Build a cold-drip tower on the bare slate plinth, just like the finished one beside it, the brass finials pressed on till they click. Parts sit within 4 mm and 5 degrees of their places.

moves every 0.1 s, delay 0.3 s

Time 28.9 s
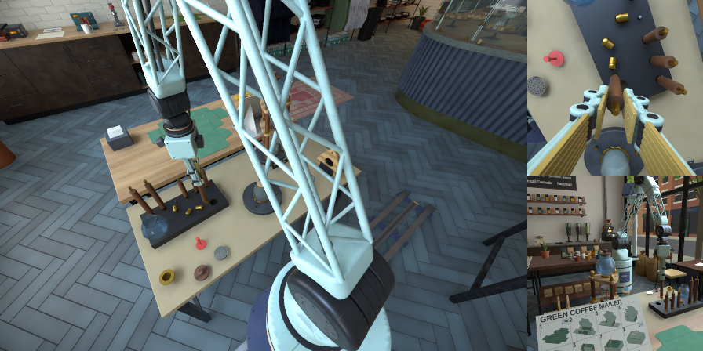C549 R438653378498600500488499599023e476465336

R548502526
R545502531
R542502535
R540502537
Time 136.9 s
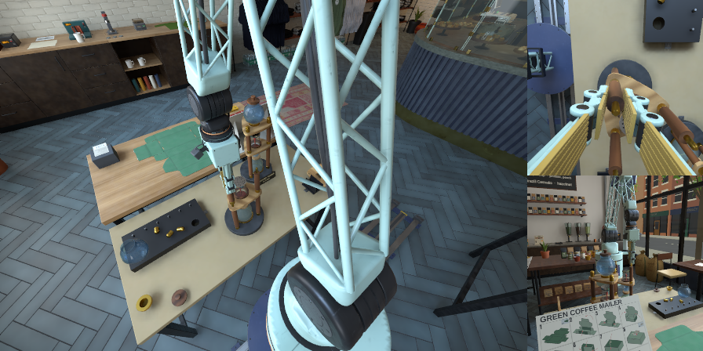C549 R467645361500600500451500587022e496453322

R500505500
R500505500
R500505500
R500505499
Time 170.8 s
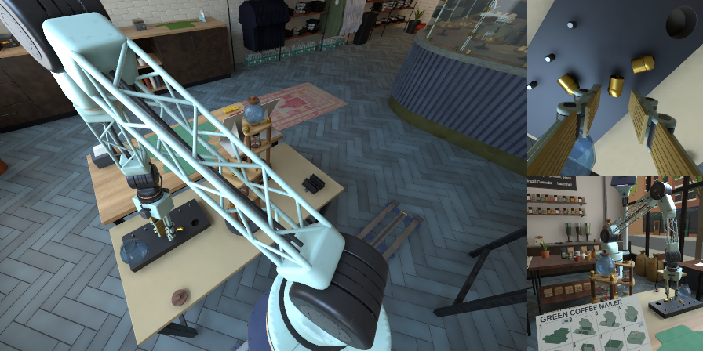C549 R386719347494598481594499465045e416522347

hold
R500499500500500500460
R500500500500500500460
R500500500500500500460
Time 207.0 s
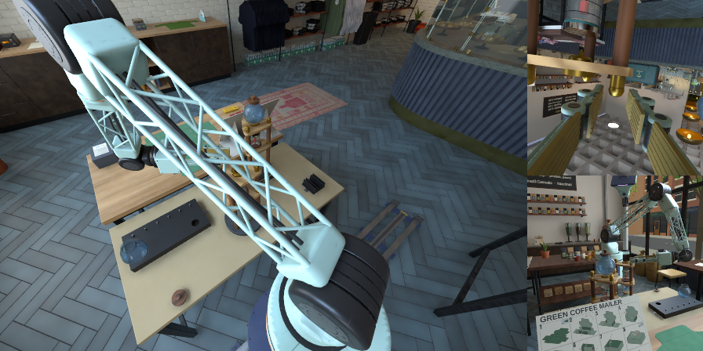C549 R460634393599509511489499599038e420521352

R466508478
R461516473500500499518
R458521472
R458523472500501499511
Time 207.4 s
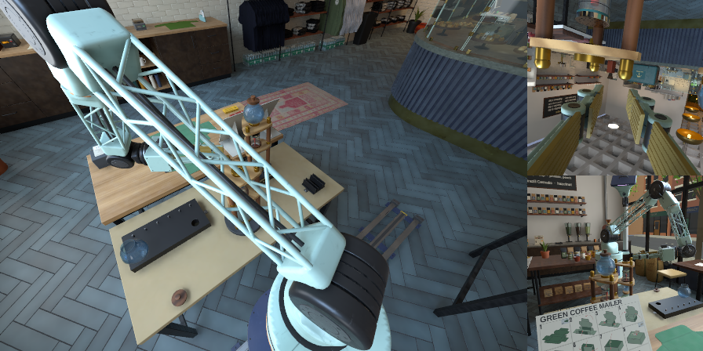C549 R451631387599509512488500599041e416521346

R459525472
R460526471500501500509
R460526471
R460526472500500500509
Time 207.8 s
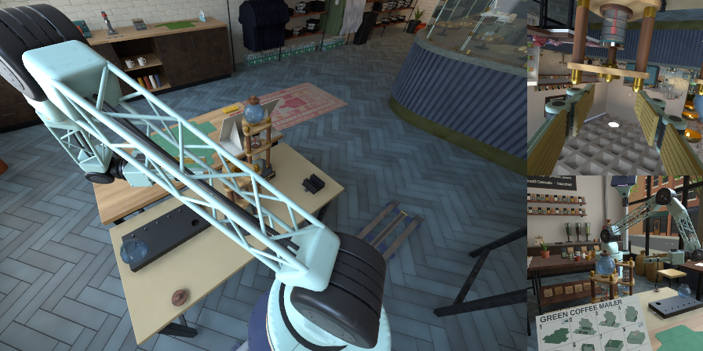C549 R433640375599508512488500599065e404532337

R460527473
R460527472500501501500
R461526473500501503500
R463524474500501506500
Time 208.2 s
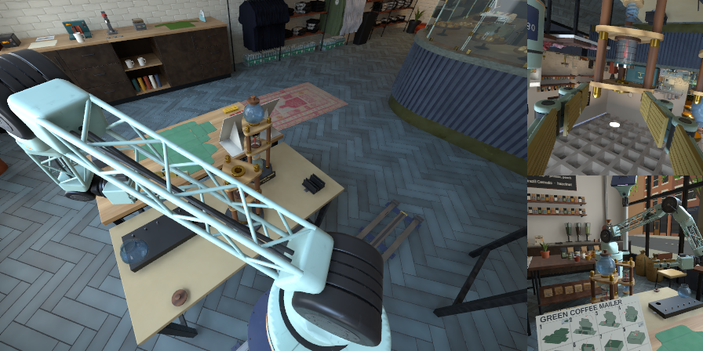C549 R416651363599508512488500599082e393546328

R468521478500502512500
R473519481500503517500
R478515484500504520500
R479514486500503521500
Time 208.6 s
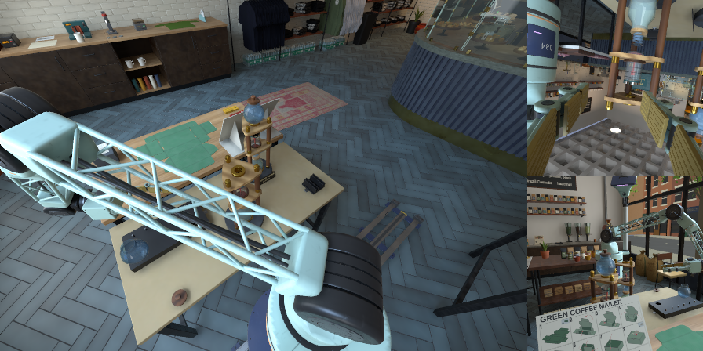C549 R400661353598516511489499599082e387555320

R480512488500503522500
R482512488500504522500
R482511489500504521500
R482510489500504521500
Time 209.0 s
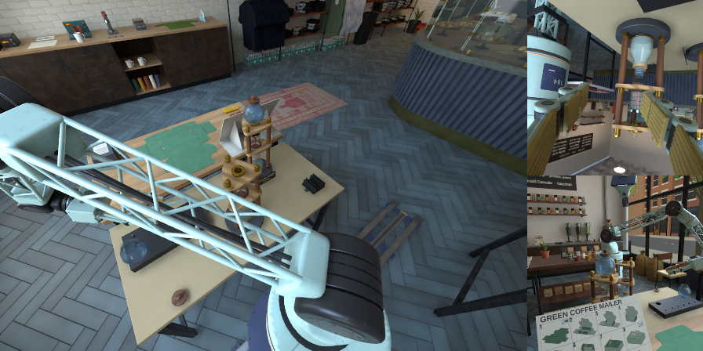C549 R391667346591541508494496600082e390544316

R483510489499503522500
R484510489499503522500
R483510489500503522500
R483510490500503522500
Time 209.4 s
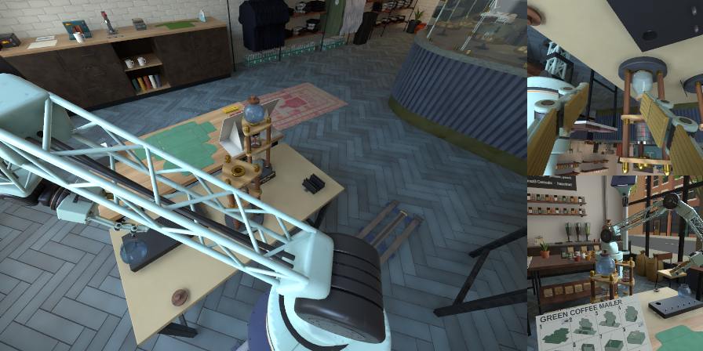C549 R384672342576564504499494600082e395530313

R484509489499503522500
R483510490499503521500
R483510489499504521500
R482511489499503521500
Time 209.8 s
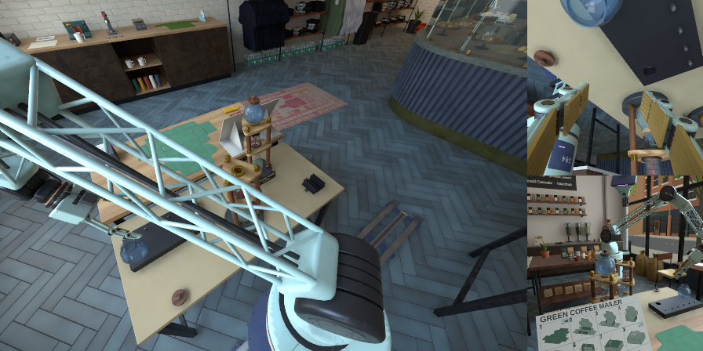C549 R377677337555583503504494600082e403516311

R482511488499503521500
R480513487500503521500
R479514487500503521500
R480516486499503520500
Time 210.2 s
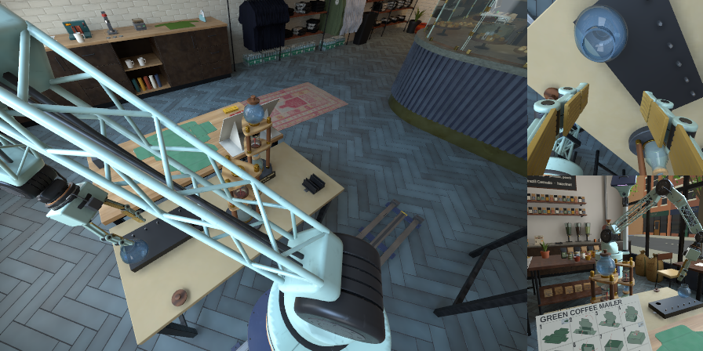C549 R369682332531595501510496599082e409506310

R483516489499502516500
R488513492499501512500
R494508496
R499503499
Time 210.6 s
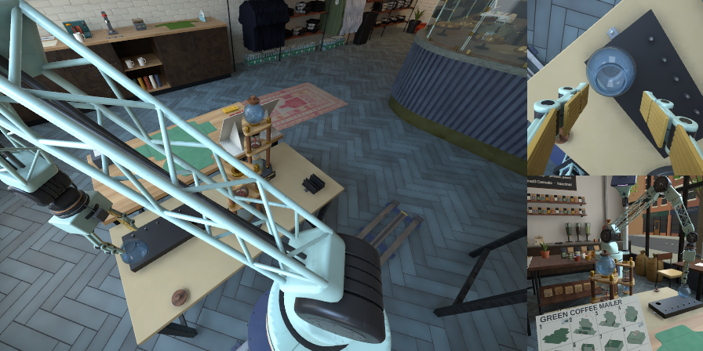C549 R361688327506600501514499599082e412501308

R500501500500500501500
hold
hold
R500505501
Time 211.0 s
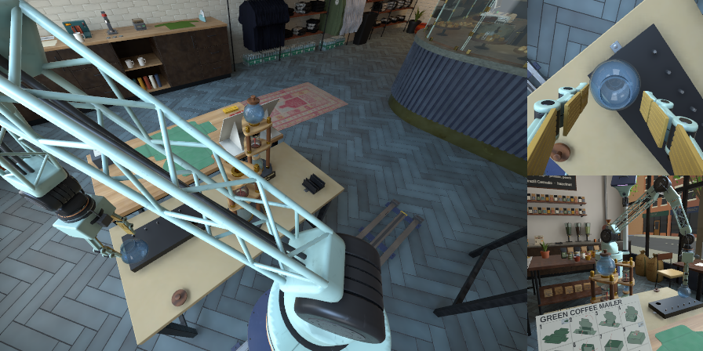C549 R359690326500600500515500599082e412501308

R500510500
R499516500
R500518500
R500516500
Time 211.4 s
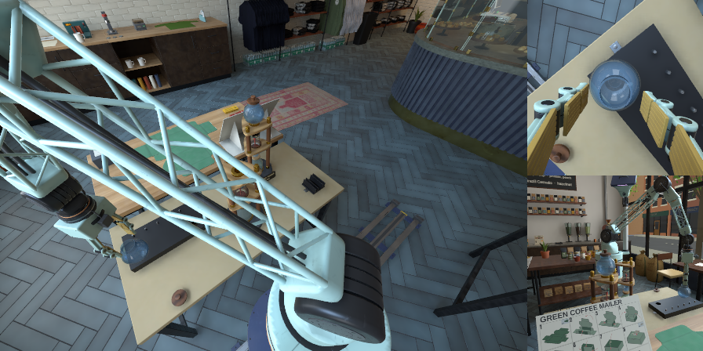C549 R359692326500600500515500599082e411503308

R500512500
R500505500
hold
hold
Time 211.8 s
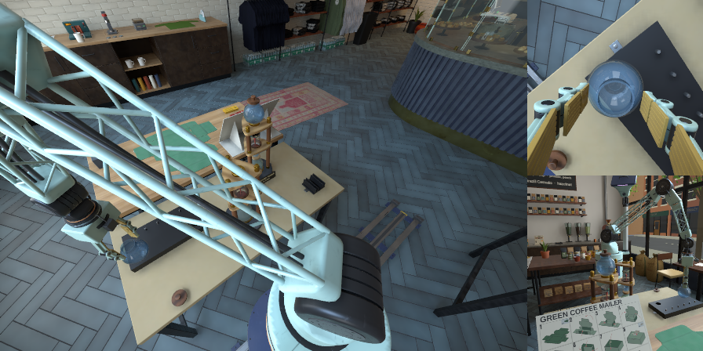C549 R359699326500600500515500599082e408508310

R500500500500500500460
R500500500500500500460
R500500500500500500460
hold
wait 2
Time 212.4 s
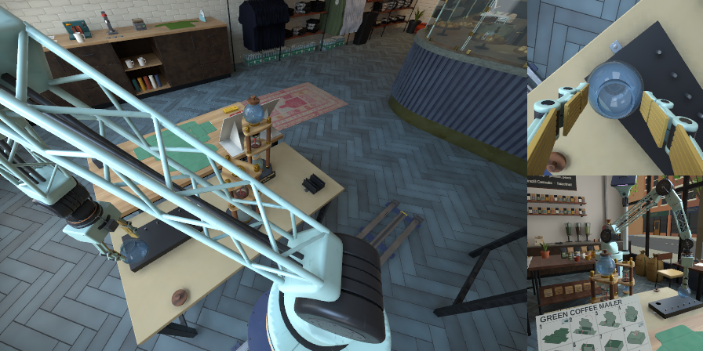C549 R359699326500600500515500599082e408508310

R500500500500500500460
R500500500500500500460
R500500500500500500460
R500500500500500500490
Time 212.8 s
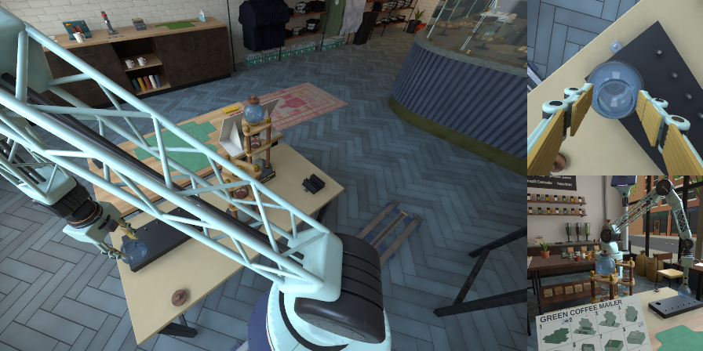C549 R359699326500600500515500599056e408508310

R500499500500500500490
R500492500500500500490
R500484500
R500476500
R501471502
